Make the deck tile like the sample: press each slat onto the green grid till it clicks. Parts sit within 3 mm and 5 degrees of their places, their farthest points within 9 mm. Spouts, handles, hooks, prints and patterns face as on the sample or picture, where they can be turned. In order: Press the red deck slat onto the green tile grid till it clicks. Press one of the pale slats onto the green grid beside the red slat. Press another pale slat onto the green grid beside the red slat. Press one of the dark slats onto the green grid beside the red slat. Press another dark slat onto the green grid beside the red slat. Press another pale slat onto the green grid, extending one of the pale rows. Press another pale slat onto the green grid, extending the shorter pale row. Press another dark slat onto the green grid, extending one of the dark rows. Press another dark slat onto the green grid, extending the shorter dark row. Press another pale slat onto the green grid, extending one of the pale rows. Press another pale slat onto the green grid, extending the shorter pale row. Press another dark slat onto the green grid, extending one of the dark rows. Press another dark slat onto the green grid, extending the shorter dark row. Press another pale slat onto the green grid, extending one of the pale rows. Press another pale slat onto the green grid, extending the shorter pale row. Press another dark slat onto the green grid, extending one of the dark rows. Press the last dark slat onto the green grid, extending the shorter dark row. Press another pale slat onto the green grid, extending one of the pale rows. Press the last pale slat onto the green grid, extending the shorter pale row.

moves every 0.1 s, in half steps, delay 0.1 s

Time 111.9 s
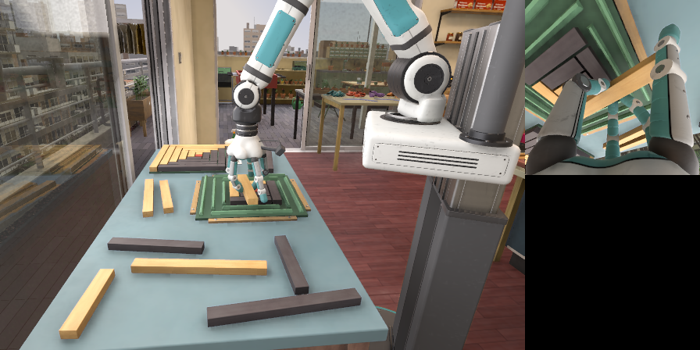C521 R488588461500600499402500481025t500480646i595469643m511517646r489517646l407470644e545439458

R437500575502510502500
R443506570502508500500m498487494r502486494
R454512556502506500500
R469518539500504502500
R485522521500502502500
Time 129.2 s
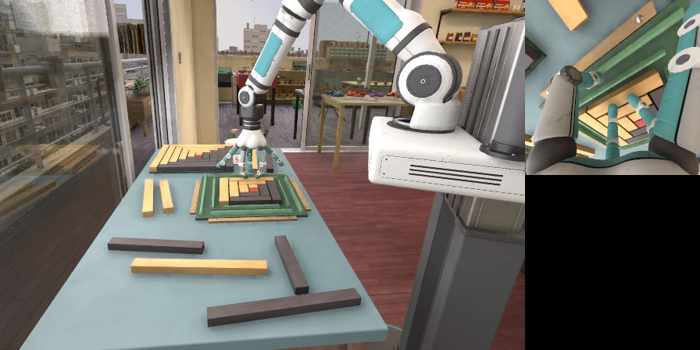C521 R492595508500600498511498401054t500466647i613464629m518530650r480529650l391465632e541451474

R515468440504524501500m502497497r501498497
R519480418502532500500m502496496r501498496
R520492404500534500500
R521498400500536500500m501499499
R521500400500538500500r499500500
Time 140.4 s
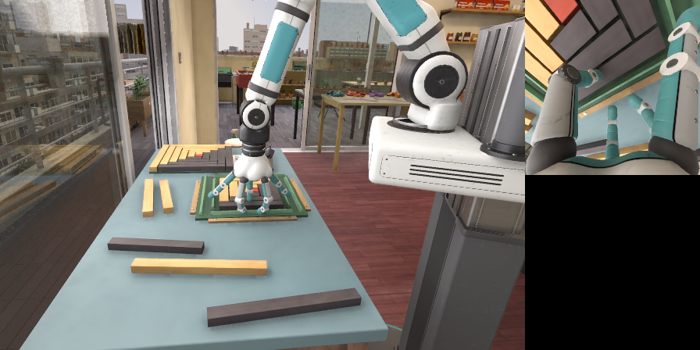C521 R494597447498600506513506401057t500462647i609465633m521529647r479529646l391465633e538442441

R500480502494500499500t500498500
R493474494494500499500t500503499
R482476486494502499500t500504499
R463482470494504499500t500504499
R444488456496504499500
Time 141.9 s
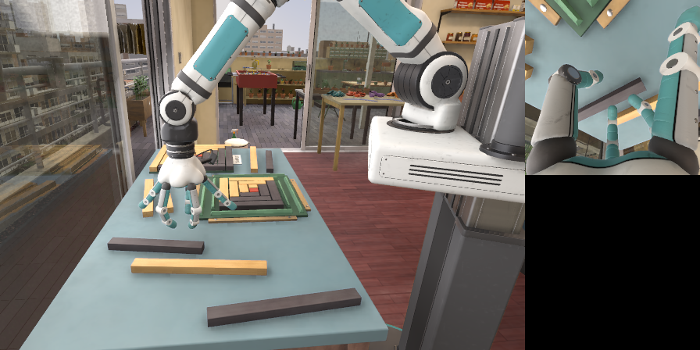C521 R452591413500600499500499400056t500464646i609465633m521529647r479529646l391465633e523457424

R449508459498504500500
R465514472500502502500
R482518486500502502500
R495518495
R502514500
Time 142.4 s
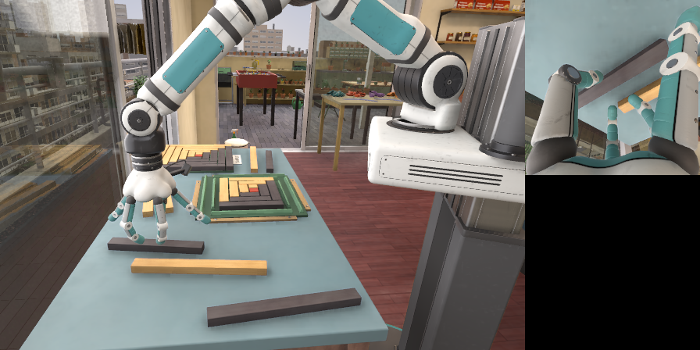C521 R442594405501600499497499400056t500464646i609465633m521529647r479529646l391465633e518466421

R504510503
hold
hold
hold
R502510502502500502500t500503500m498497500r502498500
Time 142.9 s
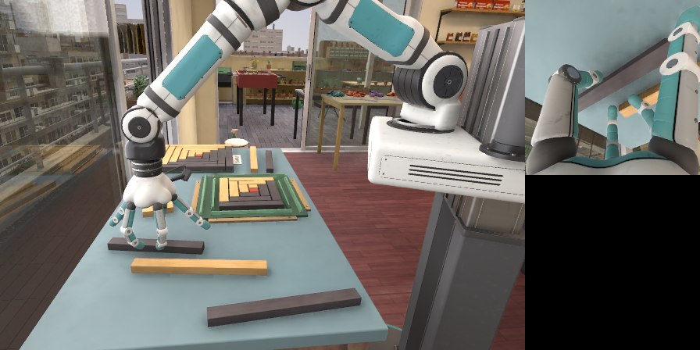C521 R442597405501600499497499400056t500464646i609465633m521529647r479529646l391465633e517467421

R501522504504502503500t500507500m496494500r504495500
R501522504t500509500m494492500r506492500
R502514502t500511500m494491500r506491500
R502506502t500511500m493490500r507490500
Rt500502499m498497499r501498499
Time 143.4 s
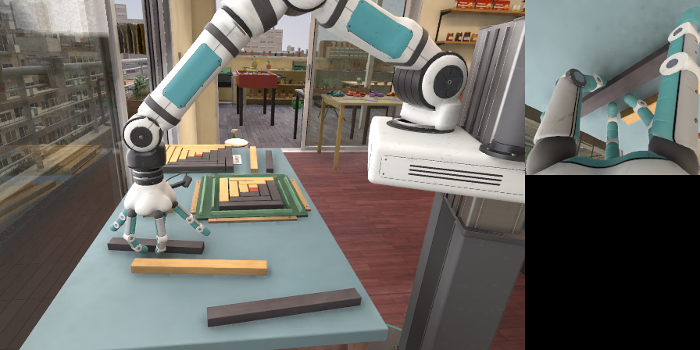C521 R442602405500600500496500400034t500475647i609465633m515521647r485521647l391465633e516470420

Rt500506497i502499498m496494497r504495497l498499498
Rt500512493i499500501m494491494r506492494l501500501
Rt500515492i496501503m493489494r507489494l504501503
Ri495502504m494490494l505502504
R502494500t500514493i495502504l506502504
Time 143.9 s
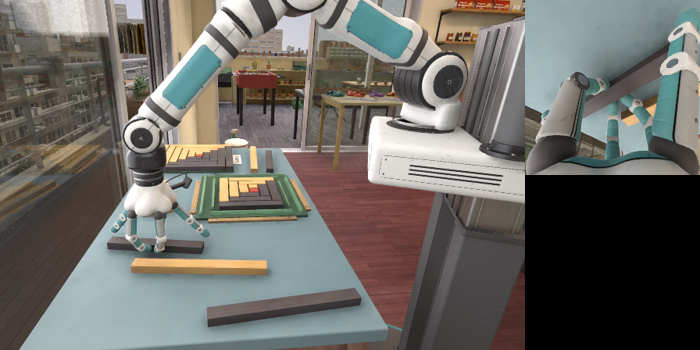C521 R441602405500600500496500400025t500479645i607465635m511517646r489517645l393465634e516470420

R502490500i494502504m495490494l506502504
R502478500i494502504m496490495r504490495l506502504
R504464503i495501503l506502504
R509454508500504500500i495501503l507502504
R517452516500508500500
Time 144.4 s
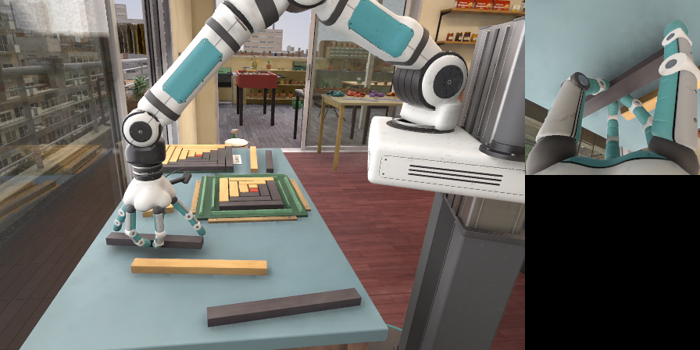C521 R441597405499600500496500400025t500479645i598468641m511517645r489517645l402468641e517467421

R533458529500516500500i496501502m497489495r503490495l504501502
R550466545500524500500l504501502
R561478558500530500500
R566490565500534500500i497501501r503489495l503501501
R568496567500536500500
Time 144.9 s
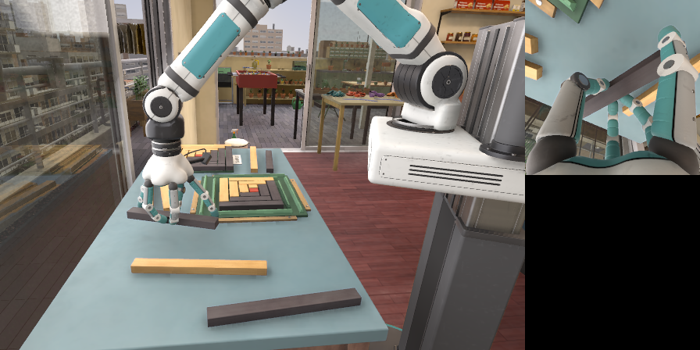C521 R453588417499600500475500403025t500479646i593470643m511517645r489517645l409470645e527452427

R568498567500534500500i497501501m497489495r502489495
R570498566500534498500
R570498566500536498500
R570498566500536500500
R568498565500534500500
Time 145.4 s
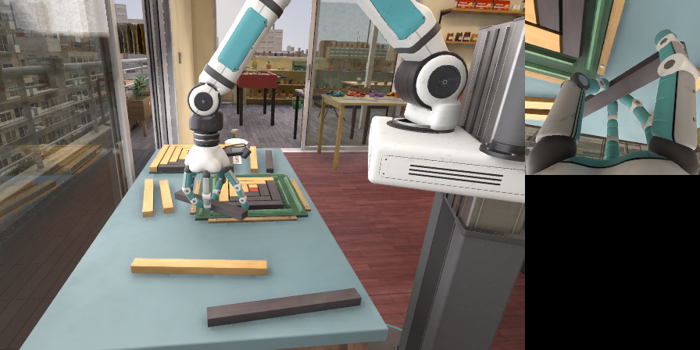C521 R471588435499600500444500417025t500479646i590471645m511516645r488516645l411471645e535444436

R568498565500534500500t500515492m498489495
R568498567500536500500
R570498568500536498500
R570498566500534498500
R570498566502534500500
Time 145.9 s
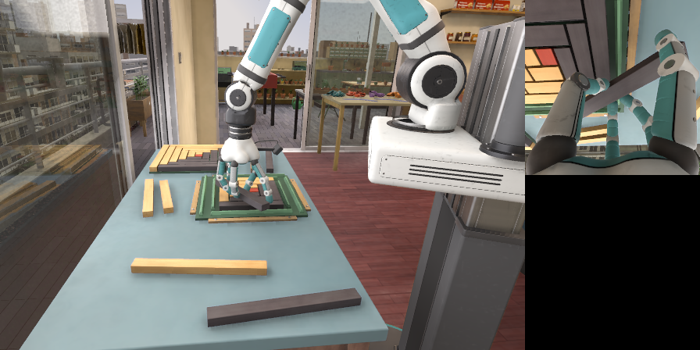C521 R490588453500600500419500441025t500479646i590471645m511516645r488516645l411471645e544438445

R568498565502536500500m499489495r502489495
R568498565500536498500
R570498566500534498500
R568500565500534500500
R565506563500532500500
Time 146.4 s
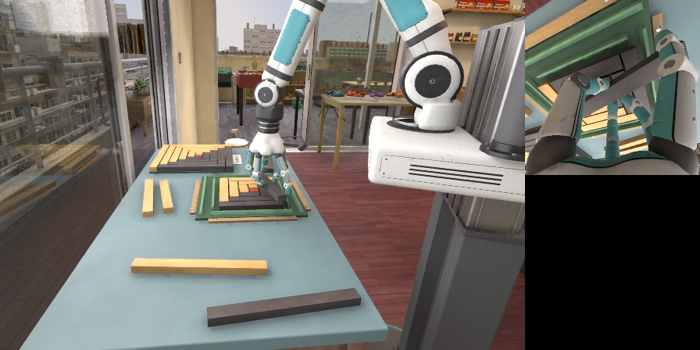C521 R508588471499600500404500471025t500479646i589471645m511516645r488516645l411471645e553434454

R551514549502526498500
R536520534502518498500
R519522516500510500500m500489495r501488495
R507522506
R502518500
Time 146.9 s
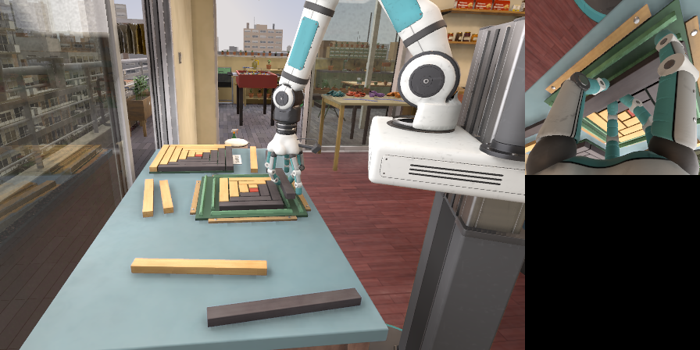C521 R518592481500600500401500489025t500479646i589471645m511516645r488516645l411471645e553436460

R502512500
R502504500
R502500500
hold
hold
R502504500t500508496m500494498r500494498
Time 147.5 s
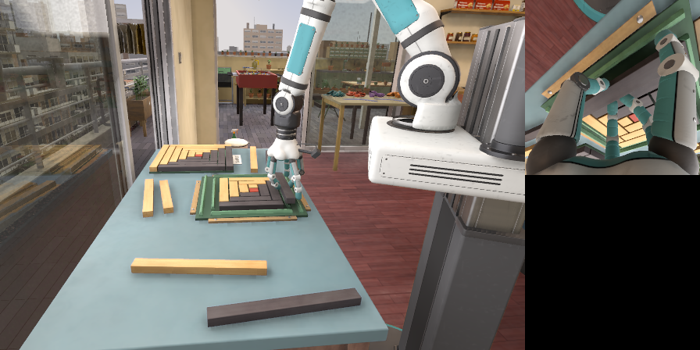C521 R518595481500600500401500489025t500478646i590471645m512516645r488516645l411471645e550438462

R502506498t500501500m500499500r500499500
R500504498t500499500m500501500r500501500
R500500500m501501500r499501500
Rt500500499
R504498501t500500499m502501500r499501500
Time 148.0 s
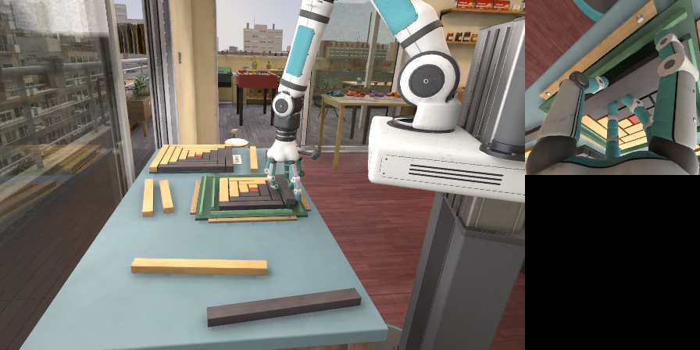C521 R518597481500600500401500489028t500476646i590471645m512517645r488518645l411471645e549439462

R506494501t500496499i502500499m504505500r496504500l498500499
R510488500t500491500i511496494m507509501r494508501l488496494
R524490503t500491501i516495491m506509501r494508501l487496492
R536496503i515495490l487496492
R532500503i512496491r498503501l488496491
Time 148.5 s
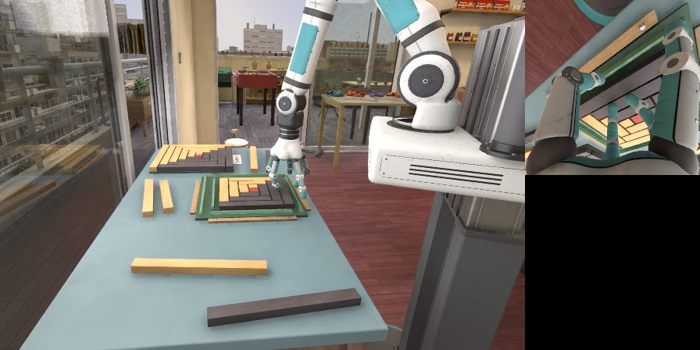C521 R523595481500600500401500489049t500467647i604466637m519526646r481526646l398467638e552437462

R524504503i508497493l490497492
R514514501r499501500l493498494
R504524501i502500498
R502532498i503499497m500501501
R504538499r499503502
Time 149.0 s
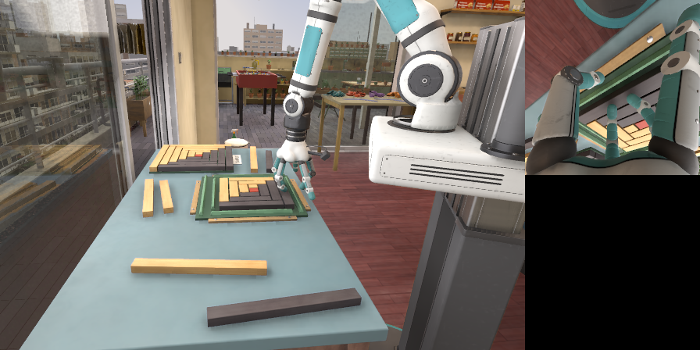C521 R525597482498600500401498489049t500466647i610464632m520525644r481524644l388464630e552437464

R508538500m500505504r499505504
Rm499507506r498507505
Rr498509506
Rm499509508r498510507
R510532500m499510508r498511507
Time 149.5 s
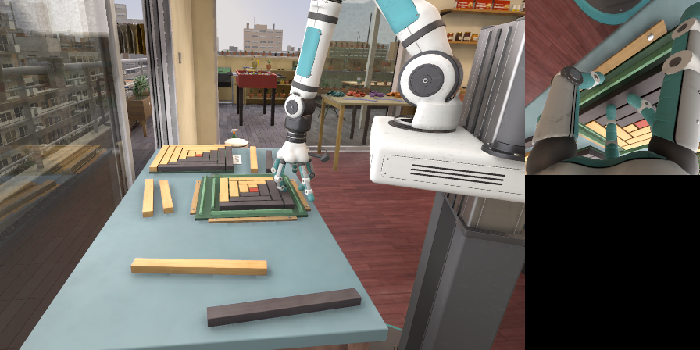C521 R524598482495600501401495489047t500466647i611464631m521523642r481523643l388464630e552438465

R510528500m499511508r497512508
R508520500m499512508r497513507
R506506499m500512507r497513507
R502492500m501512506r497513505
R488478500m502511504r498512504
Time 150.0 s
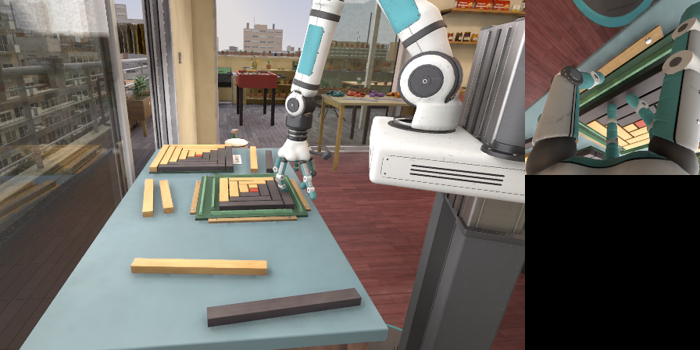C521 R526596482497600500401497489051t500466647i611464631m518527648r480528649l388464630e553437463

R472468496501498496500m502506501r499504500
R446468493500496498500m501495497r501494497
R423478488500494498500m500492496r502492496
R409490485500494498500m500493496r501494497
R403496486500494500500r501497498
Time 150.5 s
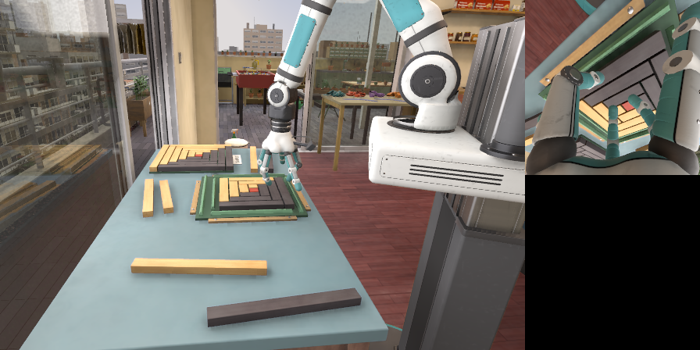C521 R509589479500600501401500485053t500466647i611464631m520528647r480529647l388464630e551436457

R401498485500492502500
R401498485500492502500
R403500486500494502500
R403500486500494502500
R403498486500492500500
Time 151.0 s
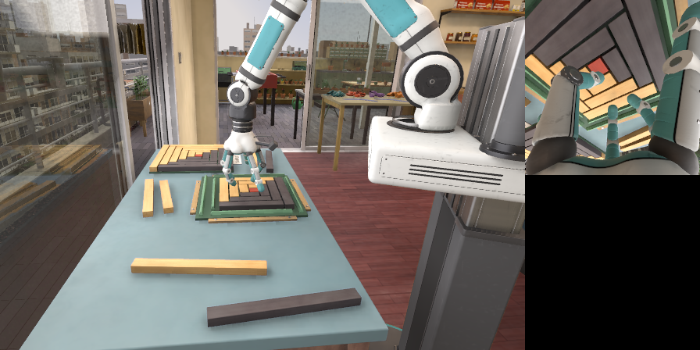C521 R484589475500600501402500479052t500466647i611464631m520527646r480528646l388464630e540442455

R403498486500492500500
R403498486500492502500
R403498486500494502500
R401500485500494502500
R403500486500494502500
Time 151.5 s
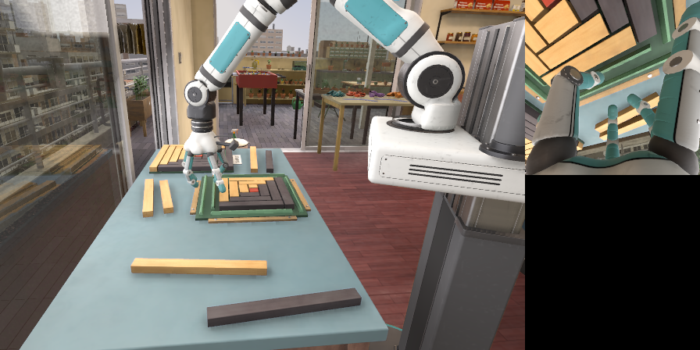C521 R456589471500600501404501473052t500466647i611464630m520527646r480528646l388464630e528454453

R405502486500492502500
R411504487500492502500
R429510489
R450514494500498502500
R476518497500498502500
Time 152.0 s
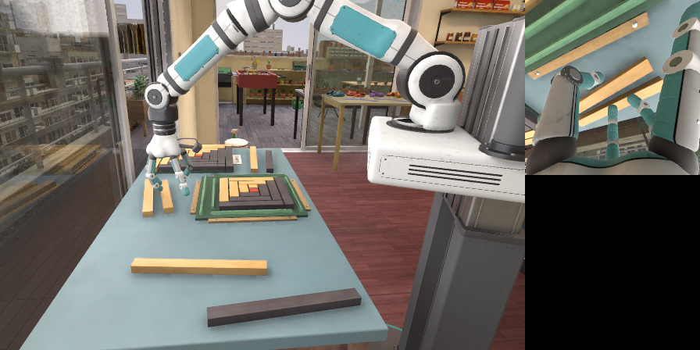C521 R432591467500600501405501467052t500466647i611464630m520527646r480528646l388464630e516470451

R494518501
R502514502
R502508500
R502504500
hold
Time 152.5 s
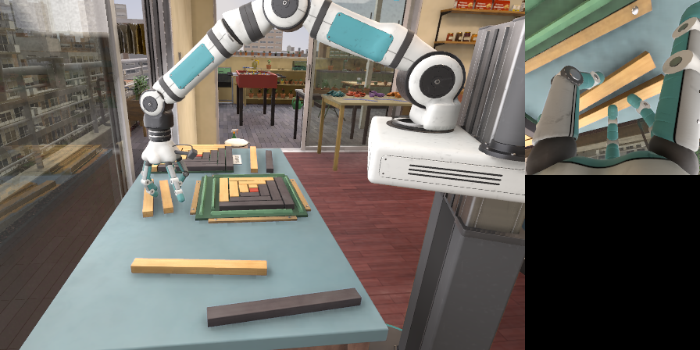C521 R430595467500600500406500467052t500466647i611464630m520527646r480528646l388464630e513475451

hold
hold
R504512501t500504500m498497500r501497500
R504526501t500507500m496495500r503494500
R502526500t500510500m494492500r505492500
R502518500t500511500m494491500r507491500
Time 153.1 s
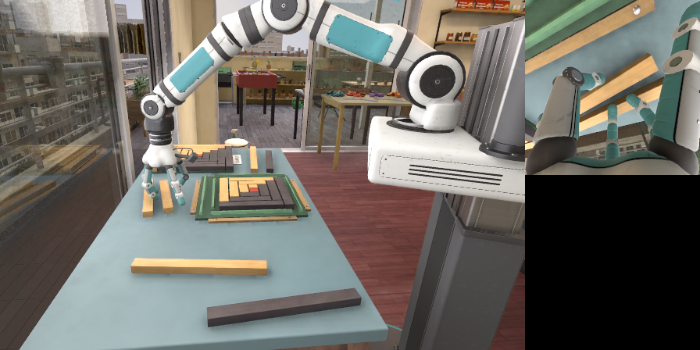C521 R430599467500600500406500467046t500470647i611464630m518525647r481525646l388464630e512477451

Rt500505500m494492500r507492500
Rt500506500i501500499m497496500r503496500
R502498500t500504498m499498499r501498499
Rt500511494i499501501m496494496r503494496l503501503
Rt500516491i497501503m493489493r506489493l506502505
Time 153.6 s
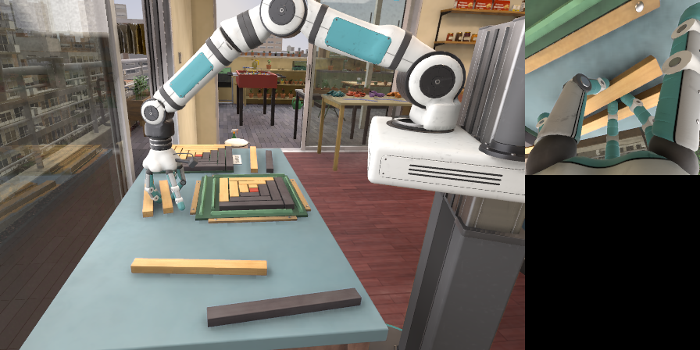C521 R430601467500600500406500467027t500479647i610464632m512518647r488518647l388464630e512479451

Rt500516491i494502505m493488493r507488493
R502496500t500516491i494502505m494487493r507488493l506502505
R504490501i494502504r506488493l506502505
R504478501i495501503l506502505
R504464503i496501503m495487493l506502504
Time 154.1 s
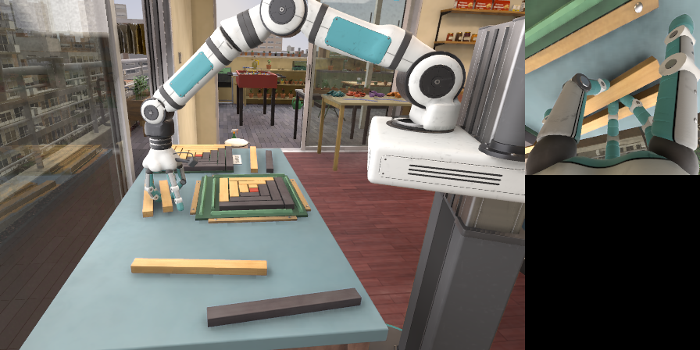C521 R430600466500600500406500467025t500480646i602467638m511517646r489517646l396466637e512478451

R507454506500498500500i494502504r505488494
R514452509500492500500
R531458519500482500500i498501501m496487494r504488494l504501502
R549466529500474500500i499501501l505501503
R562480537500468500500i498501501r504487494l505502503
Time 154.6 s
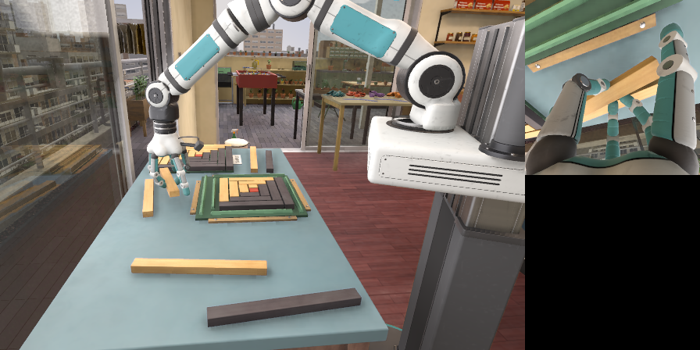C521 R435589469500600500409500458025t500480646i596469642m511517646r489517646l403469641e516469451

R569492543500464500500
R569498543500464500500i499500500l502501501
R569496541500464500500i499500500l502500501
R569496541500464498500i498500501m496486493r503487493l502500501
R571498543500462498500
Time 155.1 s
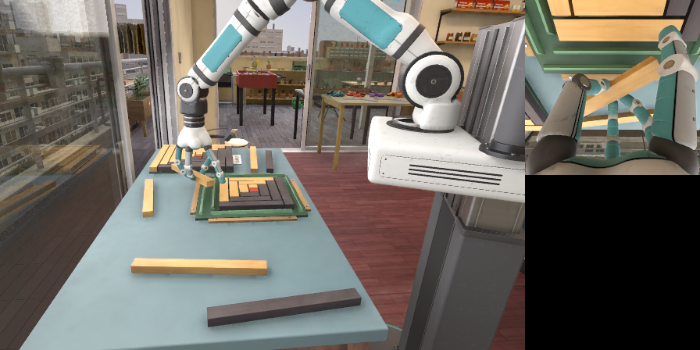C521 R453588481499600500429499430025t500480646i594470643m511517646r489517646l408470644e525458457

R571500543500462500500i497501501m497486493
R569498543500464500500
R569496541500464500500
R569498541500462498500i499501501m497487494r502488495
R569498541502462498500
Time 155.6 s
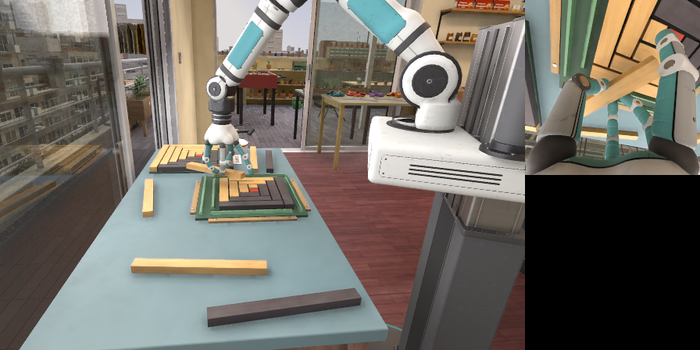C521 R471588492499600499458499409025t500479646i590471645m512516646r489517645l409470645e534451462

R569498541502462500500
R571498541500464500500
R569498543500464500500
R567502541500464500500
R564506538500466498500t500517491m498486494r502487494
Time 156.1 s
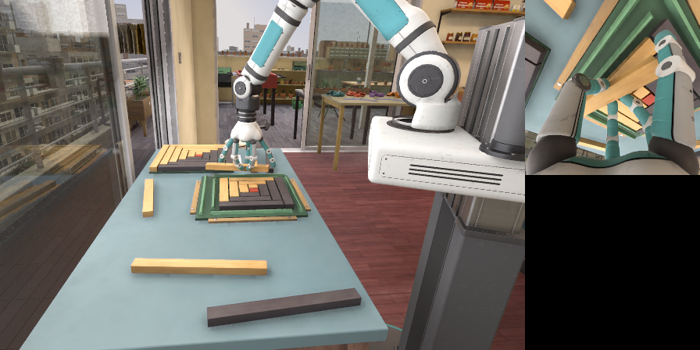C521 R492588505499600500495500400025t500479646i590471645m512517646r488517646l409470645e544445469

R551512529500472498500
R536518522500480500500
R520522510500490500500
R507520504
R502516500
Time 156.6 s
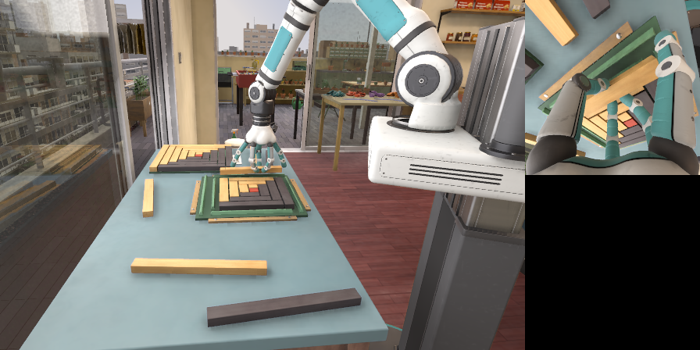C521 R500593510500600499511499401025t500479647i589471645m512516646r488517646l409470645e546446473

R502512500502500500500
hold
R502500498
Rm499486494r501486494
hold
Rt500513493m497491496r503491496
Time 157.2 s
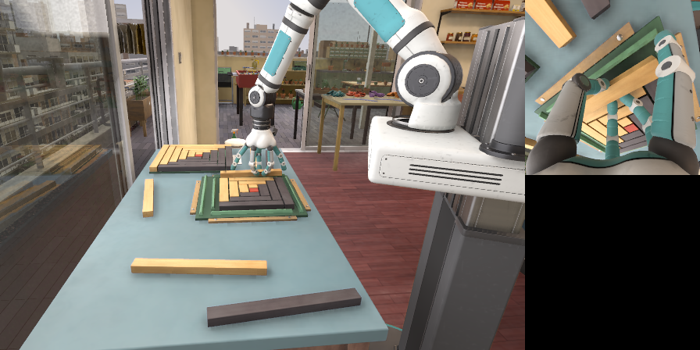C521 R500595510500600500511500401025t500479647i589471645m512516646r488516646l409470645e545448474

R500502498t500505498m500497499r500497499
R499508496t500500499m500501500r500501500
Rt500499500
R502502498m501500500r499501500
Rt500500499m501501500
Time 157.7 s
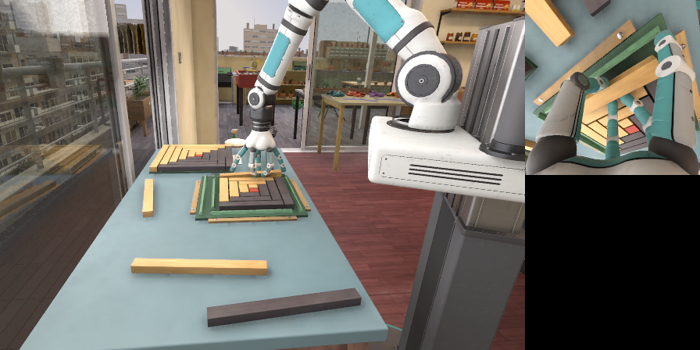C521 R500596510500600500511500401028t500477647i589471645m512518646r488518646l409470645e544448475

R502498500t500498499m503503500r497502500
R497494504t500493499i508497496m506507500r495507500l493498496
R492490509t500490500i513495492m508510501r492510501l487496492
R477490520i516494489m506507501r494508501l487496492
R465494530i514495490l489496492
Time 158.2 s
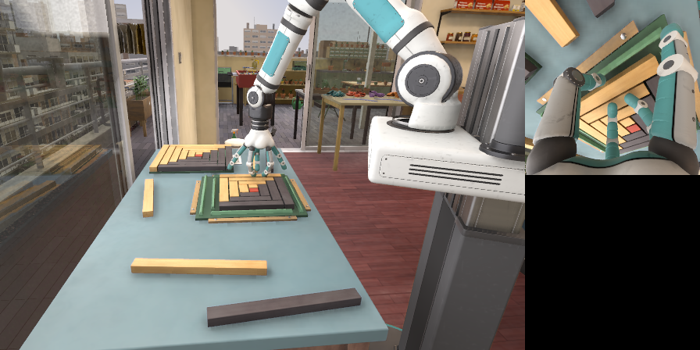C521 R498595511500600500511500401046t500468646i598468641m518525646r482525646l400467640e544448475

R468500526i511497491m501501500r499501500l492497493
R478504518i507498494l495499496
R488512510l493498494
R498522502
R502534500l496499496
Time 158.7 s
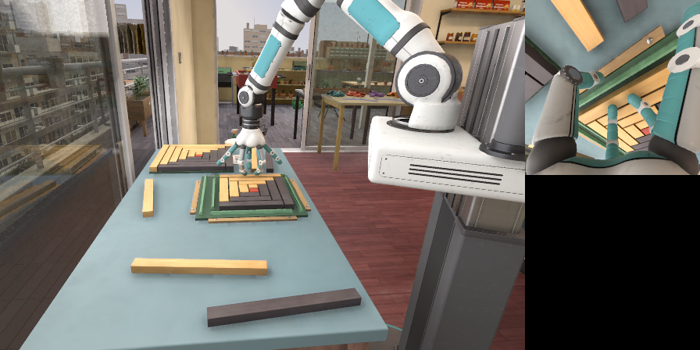C521 R491596516500600500511500401052t500466647i612464630m521527646r481527646l390464632e541453477

R502546500m499501501
R504548503r499501502
Rm498503504r499502504l497499497
Rm497504505r499503505
R503544505506500499500m497504506r498504505
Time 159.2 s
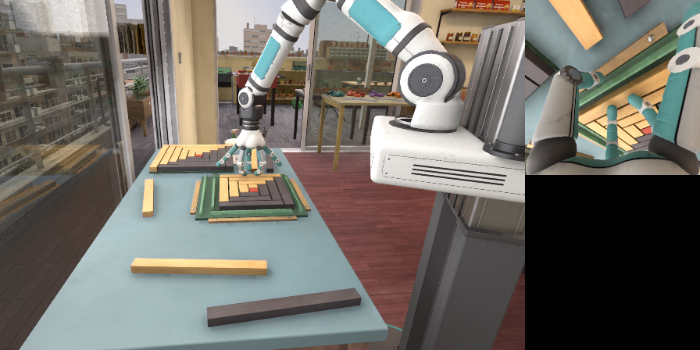C521 R491597515499600497511497401050t500466647i612464630m522525643r481526643l389464631e539455479

Rm496505507r498504506
Rm496505507r498504506
R504544503m496505507r498505506
R504538501m496506506r497505506
R504530501
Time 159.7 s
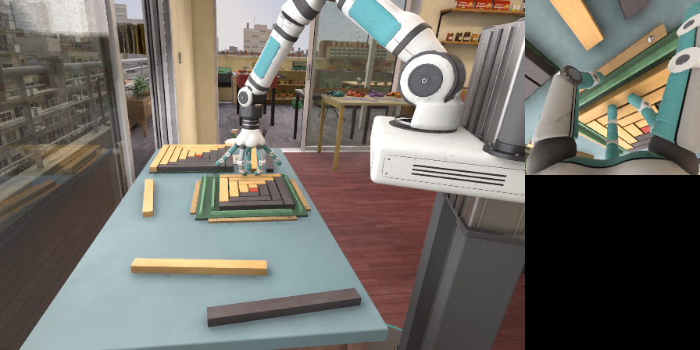C521 R491597516500600496512496401051t500466647i612464630m521526646r481526646l388464630e540455479

R504514501m496507505r497506504
R502498500
R495482495508504502500r497505502
R486468487506510501500m498506501
R468464477504518501500m501498497r501498497
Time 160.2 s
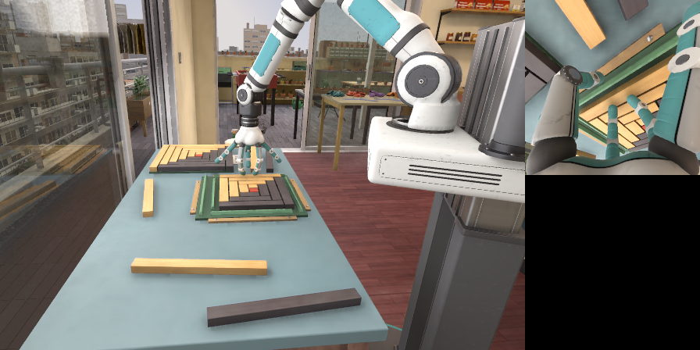C521 R490594516500600499509499400057t500466647i612464630m517532651r478531650l388464630e541453477

R449474469502528502500m503496496r502496497
R436488462500534502500m503496497
R431496459500536500500
R429498459500538500500r500499499
R429498457500538500500
